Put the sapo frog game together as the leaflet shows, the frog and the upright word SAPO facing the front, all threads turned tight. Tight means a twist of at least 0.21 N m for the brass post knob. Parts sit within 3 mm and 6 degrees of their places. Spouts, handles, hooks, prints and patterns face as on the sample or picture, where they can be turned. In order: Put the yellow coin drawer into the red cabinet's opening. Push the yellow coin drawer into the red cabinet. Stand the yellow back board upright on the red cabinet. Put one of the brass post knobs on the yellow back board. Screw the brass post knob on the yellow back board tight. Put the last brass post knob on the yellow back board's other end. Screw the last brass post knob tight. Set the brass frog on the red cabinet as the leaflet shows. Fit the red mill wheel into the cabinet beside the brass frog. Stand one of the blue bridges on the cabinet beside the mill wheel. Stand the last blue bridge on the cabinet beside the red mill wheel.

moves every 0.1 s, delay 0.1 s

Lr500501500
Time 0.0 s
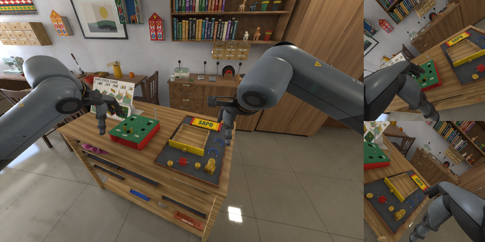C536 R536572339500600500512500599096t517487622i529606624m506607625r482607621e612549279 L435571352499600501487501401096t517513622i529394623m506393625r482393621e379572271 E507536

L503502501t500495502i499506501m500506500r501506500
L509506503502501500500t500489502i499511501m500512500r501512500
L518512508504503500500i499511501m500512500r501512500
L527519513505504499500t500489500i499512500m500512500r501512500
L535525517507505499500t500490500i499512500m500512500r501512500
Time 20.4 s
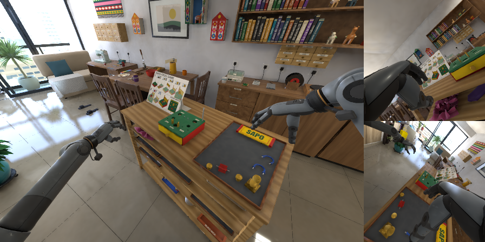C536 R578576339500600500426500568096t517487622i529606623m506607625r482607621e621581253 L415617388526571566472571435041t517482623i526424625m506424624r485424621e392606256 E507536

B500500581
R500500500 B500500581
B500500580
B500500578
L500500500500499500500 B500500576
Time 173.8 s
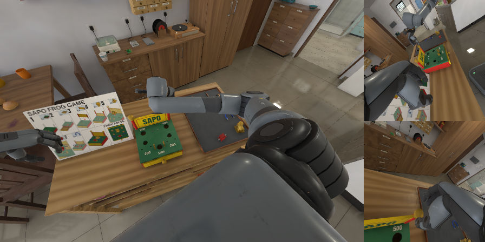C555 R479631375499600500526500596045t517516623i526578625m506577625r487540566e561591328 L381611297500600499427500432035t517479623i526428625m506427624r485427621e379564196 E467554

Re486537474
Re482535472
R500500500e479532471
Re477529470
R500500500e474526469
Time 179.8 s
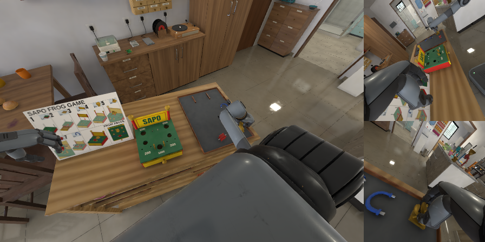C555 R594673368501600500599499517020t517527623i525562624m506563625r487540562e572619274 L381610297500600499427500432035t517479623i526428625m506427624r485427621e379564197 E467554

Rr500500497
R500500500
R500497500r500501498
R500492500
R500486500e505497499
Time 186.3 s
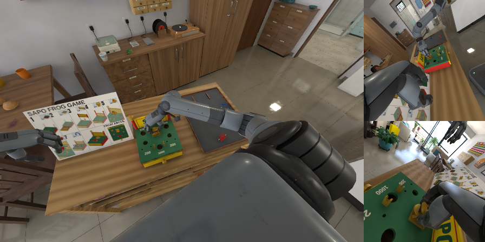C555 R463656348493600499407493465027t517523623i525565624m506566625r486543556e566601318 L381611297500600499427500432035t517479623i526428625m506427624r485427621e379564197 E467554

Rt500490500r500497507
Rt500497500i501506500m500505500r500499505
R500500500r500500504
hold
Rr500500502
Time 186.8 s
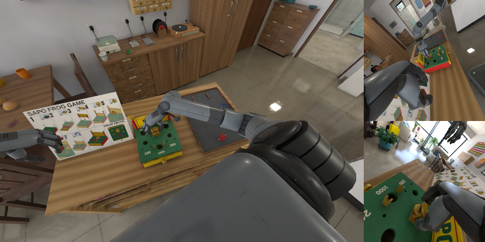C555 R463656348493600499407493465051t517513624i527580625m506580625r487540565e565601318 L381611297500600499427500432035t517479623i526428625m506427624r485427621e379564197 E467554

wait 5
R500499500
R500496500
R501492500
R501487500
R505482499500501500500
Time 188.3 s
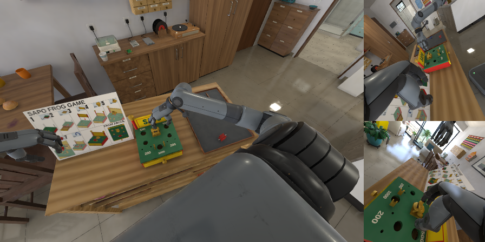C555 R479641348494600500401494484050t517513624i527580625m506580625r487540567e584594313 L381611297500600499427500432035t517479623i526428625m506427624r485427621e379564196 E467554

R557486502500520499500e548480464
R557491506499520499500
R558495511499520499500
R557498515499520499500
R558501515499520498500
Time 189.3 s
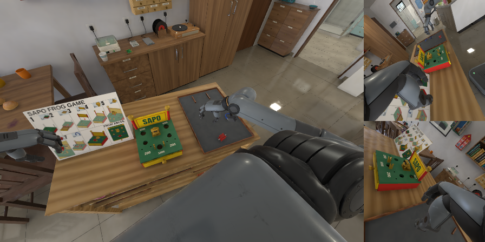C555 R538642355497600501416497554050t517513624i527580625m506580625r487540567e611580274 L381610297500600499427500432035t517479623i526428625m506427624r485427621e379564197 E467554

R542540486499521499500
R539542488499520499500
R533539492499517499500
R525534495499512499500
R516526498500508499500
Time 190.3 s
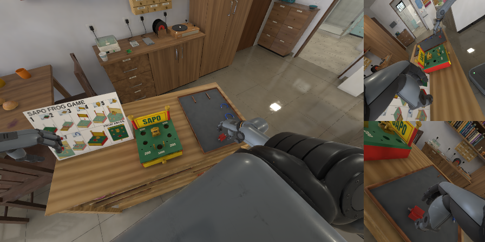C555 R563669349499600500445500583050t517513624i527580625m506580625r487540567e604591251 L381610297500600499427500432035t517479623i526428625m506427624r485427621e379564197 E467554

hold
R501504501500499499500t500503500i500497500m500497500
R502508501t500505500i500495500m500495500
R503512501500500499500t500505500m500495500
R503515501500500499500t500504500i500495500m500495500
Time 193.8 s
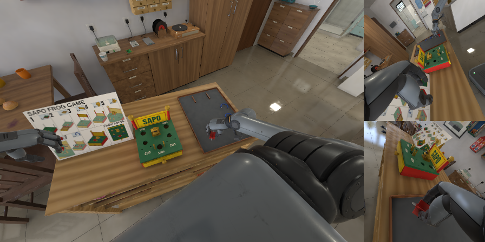C555 R542663344502600501405501531010t516533622i525560624m506558624r487542557e612578271 L381610297500600499427500432035t517479623i526428625m506427624r485427621e379564196 E467554

R460490491499465501500
R461490491500465501500
R461490491500465500500
R460489491499465500500
R460489492499465500500
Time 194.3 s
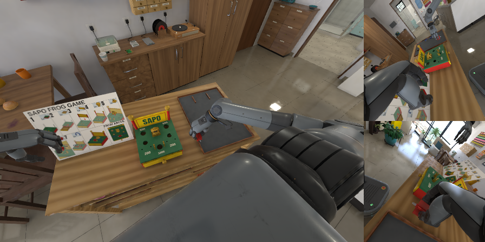C555 R521658339501600501406501466010t516533622i525560624m506558624r487542557e606579294 L381611297500600499427500432035t517479623i526428625m506427624r485427621e379564197 E467554

R460489492500465500500
R460490491500466500500
R461490491499466500500
R460489491499465500500
R460489491500466500500
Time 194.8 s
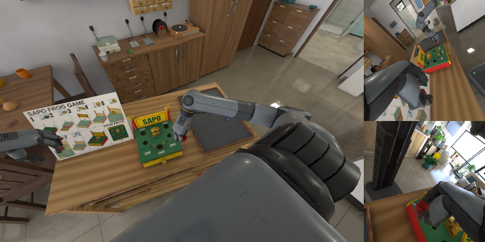C555 R499653334500600500448500415010t516533622i525560624m506558624r487542557e587589314 L381611297500600499427500432035t517479623i526428625m506427624r485427621e379564197 E467554

R460490491500466500500
R461490491500466500500
R462490491500467500500
R466495492500471500500
R472501493500476500500e458492514
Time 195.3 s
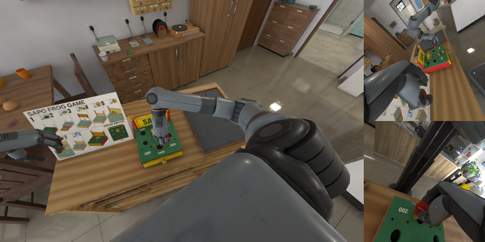C555 R477647330500600500511500401010t516533622i525560624m506558624r487542557e558593328 L381611297500600499427500432035t517479623i526428625m506427624r485427621e379564196 E467554

R481507495500484500500e471490511
R490511498500491500500e482493506
R496511499500496500500e492495503
R499508500e498496502
R501504500500500501500e501497501
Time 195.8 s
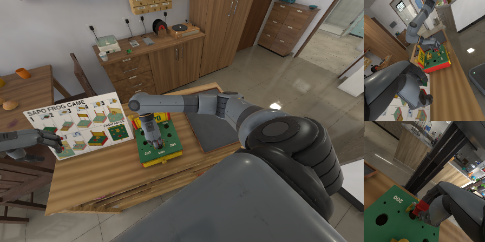C555 R470652328501600500533500405010t516533622i525560624m506558624r487542557e543589333 L381610297500600499427500432035t517479623i526428625m506427624r485427621e379564196 E467554

R501501500
hold
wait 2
R500501500499500500500
R499503499496501499500
R499504499493501499500
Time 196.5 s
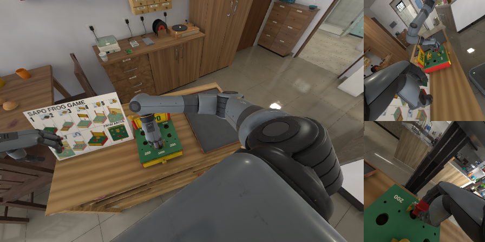C555 R470653328500600498533498405010t516533622i525560624m506558624r487542557e542589333 L381611297500600499427500432035t517479623i526428625m506427624r485427621e379564197 E467554

R499505500493501499500
R499505500494500499500
R500505500495500499500
R500505500
R500506500
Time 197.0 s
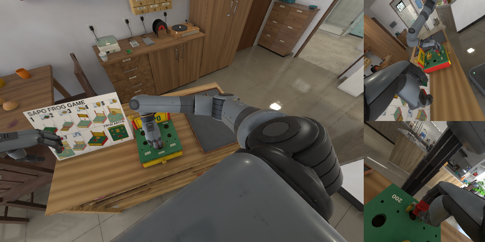C555 R469656327502599487532487406010t516533622i525560624m506558624r487542557e539591332 L381611297500600499427500432035t517479623i526428625m506427624r485427621e379564196 E467554

R500505500
R501505500
R501505500t502513497i499491497r500501500
R500506500
R500504500
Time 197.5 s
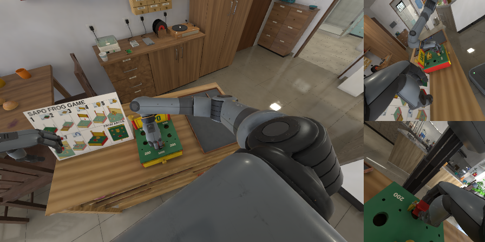C555 R469659327502599487532487406010t516533623i525560624m506558624r486543557e538592331 L381611297500600499427500432035t517479623i526428625m506427624r485427621e379564197 E467554

R500500500
hold
R500500500
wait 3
Rt502512496
Rt501506499i500496499m500497499
Rt500499500i500500501m500501500
Ri500501500
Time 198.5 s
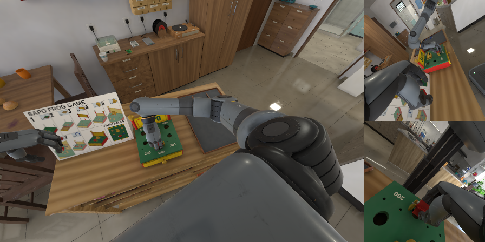C555 R469659327502599487531487406011t517532623i525560624m506558624r486543557e538592331 L381611297500600499427500432035t517479623i526428625m506427624r485427621e379564197 E467554

Rt500499500i500501500m500502500
Rt500498500i500502499m500502500
Rt500497500i500503500m500504500
Rt500490500i501509500m500511500r500498504
Rt500490500i501511500m500513500r500498506
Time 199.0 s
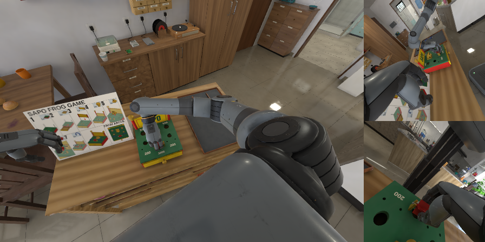C555 R469659327502599487531487406017t516529623i525563624m506561624r486543557e538592331 L381611297500600499427500432035t517479623i526428625m506427624r485427621e379564197 E467554

Ri501509500r500498507
Rr500499505
Rr500500504
hold
hold
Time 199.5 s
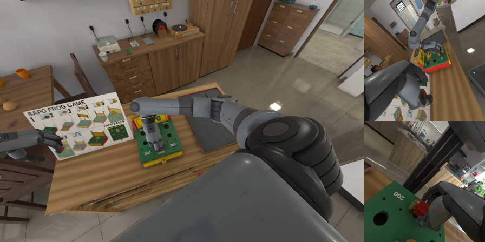C555 R469659327502599487531487406038t516519623i526574624m506574624r487540566e538592331 L381611297500600499427500432035t517479623i526428625m506427624r485427621e379564197 E467554

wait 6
R500499500
R500497500
R500494500
R500490499
R500484500
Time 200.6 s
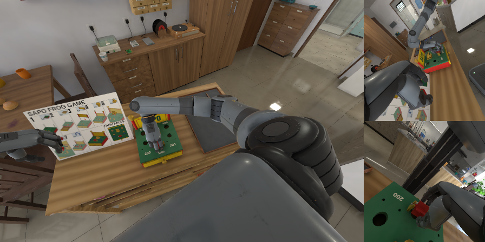C555 R469657327502599487531487406039t516519623i526574624m506574624r487541566e538592332 L381611297500600499427500432035t517479623i526428625m506427624r485427621e379564197 E467554

R501481500e503491506
R500480500e503485509
R500483500e502486509
R500488499
R500494500
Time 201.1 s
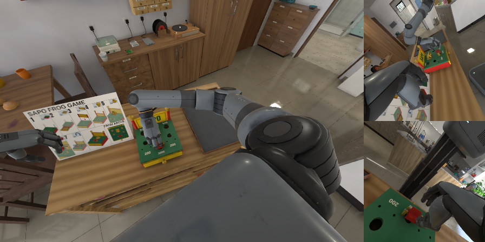C555 R469648327502599487531487406039t516519623i526574624m506574624r487541566e540586335 L381611297500600499427500432035t517479623i526428625m506427624r485427621e379564197 E467554

R500497500
hold
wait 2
Rt500498501i500502501m500499500
Rt501491502i501510502m500489494
Rt501480501i502520501m500476478
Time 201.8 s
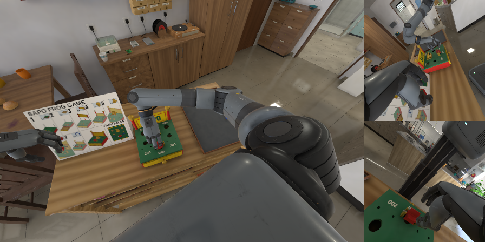C555 R469647327502599487531487406042t516516624i526578626m506571623r487541566e540585336 L381611297500600499427500432035t517479623i526428625m506427624r485427621e379564197 E467554

Rt500474499i502525499m500472460
Rt500478497i502520497m500482463
Rt500487497m500494479
Rm500498492
Rm500500495
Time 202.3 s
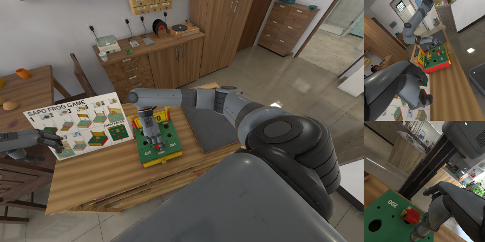C555 R469647327502599487531487406068t517488622i529601625m506543579r487541566e540585336 L381611297500600499427500432035t517479623i526428625m506427624r485427621e379564197 E467554

Rm500501496
hold
hold
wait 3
R505501504500504499500t500507502i500501500
R510502509500510500500t500514502i499495500
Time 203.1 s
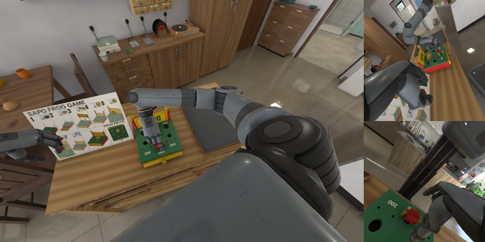C555 R469647327502599487531487406069t517488622i529601625m506544575r487541566e540585336 L381611297500600499427500432035t517479623i526428625m506427624r485427621e379564197 E467554

R518504515500517500500t500516499i499490500
R526505521501523500500t500513495i499489499
R533507527501530500500t500511488i499490493
R538507530501534500500t500511486i499489486
R539507531501535500500t500510490i499489486e551487488
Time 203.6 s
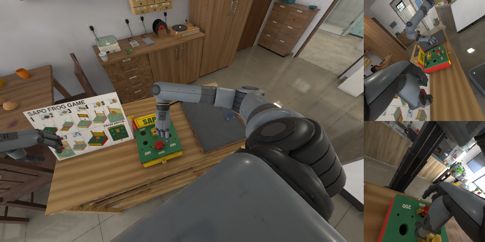C555 R483650339497599488488488401038t517510615i527585621m506544575r487541566e557584334 L381611297500600499427500432035t517479623i526428625m506427624r485427621e379564196 E467554

R538508531501535500500t500510495i499490491e546485487
R537508532501536499500t500510498i499490496
R537507532501536499500t500512499i499490499
R537507532502536499500t500506500i499494500
R537508531501535499500t501498499i500499499m500500499
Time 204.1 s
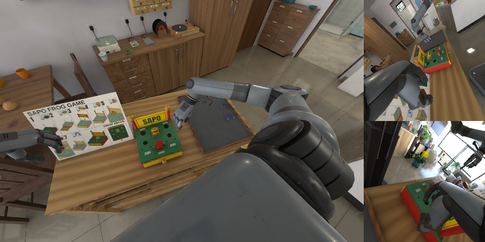C555 R504654356493600494427491432013t517527608i526568609m506544575r487541566e582577326 L381611297500600499427500432035t517479623i526428625m506427624r485427621e379564196 E467554

R537508531501535499500t500493500i500498500m500500499
R537508531501535499500t500499500i499495500m500499500e521482486
R537508531501535499500i500496500m500500501e517482489
R537508531501535499500t500504500i500497500
R537508532500536499500t500504500
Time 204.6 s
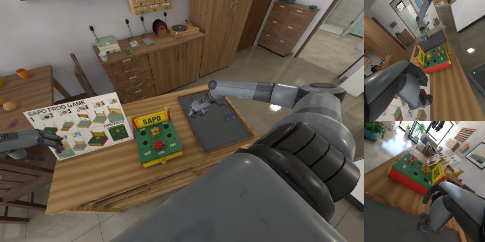C555 R524659374494600500400494493012t517525608i525563609m506544575r487541566e595568318 L381611297500600499427500432035t517479623i526428625m506427624r485427621e379564197 E467554

R537507532500536499500t500504500
R537508531500536499500t500501499i500498499m500500499
R535508530500535499500t501504498i500494498m500500497r500500498
R530507526500529499500t500499500i500499500m500500499r500499500e497485506
R524505522500523499500t500503499i500498499m500500499r500500499e495490508
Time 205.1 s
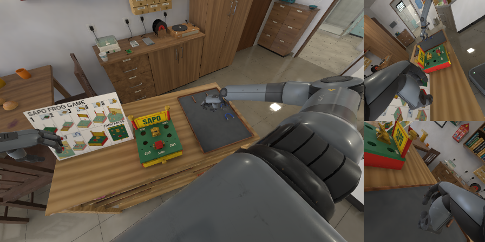C555 R545663391497600502418497558005t518530606i525559608m506544574r487541565e599561315 L381611297500600499427500432035t517479623i526428625m506427624r485427621e379564197 E467554

R521504519500521500500t499500501i500504501m500500502r500500501e499499501
R522505520500523500500t500500501m500500501r500500501e504519492
R525507524500526500500m500500501e505536485
R532508528500530499500e502543482
R537507531499533499500
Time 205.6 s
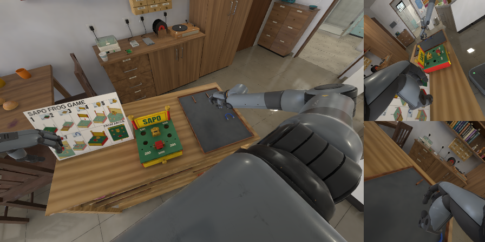C555 R558666404499600502453498588007t517530608i525563608m506544575r487540567e599566314 L381611297500600499427500432035t517479623i526428625m506427624r485427621e379564197 E467554

R538509532499535500500
R536511532499535500500
R532513528499532499500
R525513521500525499500
R517514513500517499500
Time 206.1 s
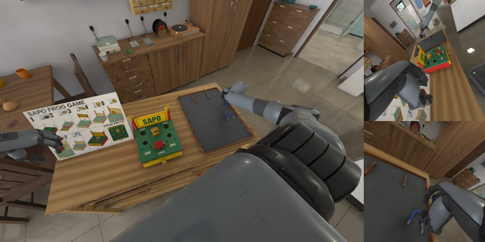C555 R578672420499600500516500599007t517530608i525563608m506544575r487540567e588588314 L381611297500600499427500432035t517479623i526428625m506427624r485427621e379564196 E467554

R508512507500509499500
R502509503500503499500
hold
hold
hold
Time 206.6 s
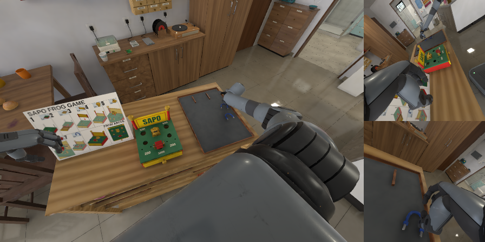C555 R581676422500600500524500597007t517530608i525563608m506544575r487540567e583591316 L381611297500600499427500432035t517479623i526428625m506427624r485427621e379564196 E467554

R500504499
R500509499
R500514500499500499500
R500516501
R500513501
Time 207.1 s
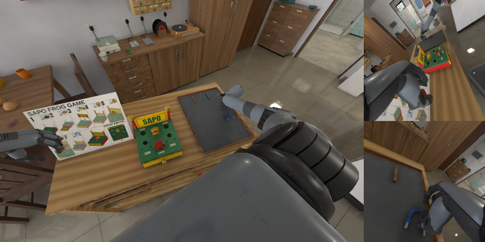C555 R581680422501600499524501597007t517530608i525563608m506544575r487540567e580593317 L381611297500600499427500432035t517479623i526428625m506427624r485427621e379564197 E467554

R501510500500500499500
R501506499
hold
hold
hold
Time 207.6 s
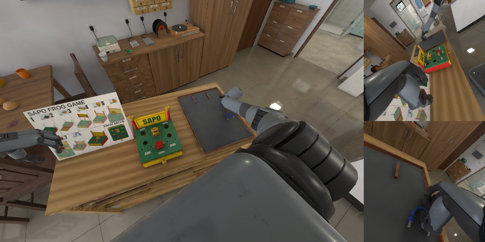C555 R581684422502600499524501597007t517530608i525563608m506544575r487540567e576595319 L381611297500600499427500432035t517479623i526428625m506427624r485427621e379564197 E467554

hold
R500502500
R500504500
R500505500
R500505500
R500505500
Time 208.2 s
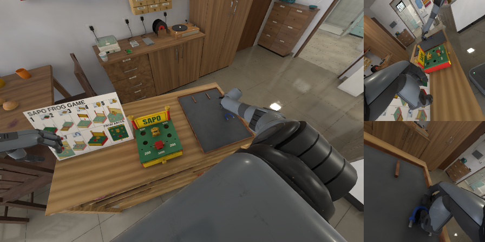C555 R581686422502600499524501597007t517530607i525563608m506544575r487540567e574596319 L381611297500600499427500432035t517479623i526428625m506427624r485427621e379564197 E467554

R500500500
hold
hold
R500500500
hold
